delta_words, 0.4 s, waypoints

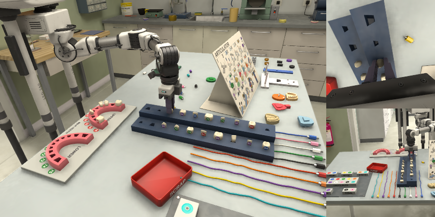R 7 464 763, 0 100 1, 39 -1 92, 18. Base. Camera 531, -3 52 86, 100 5 0

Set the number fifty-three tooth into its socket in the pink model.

R up 4 tipaway 0 close 18 B500500500
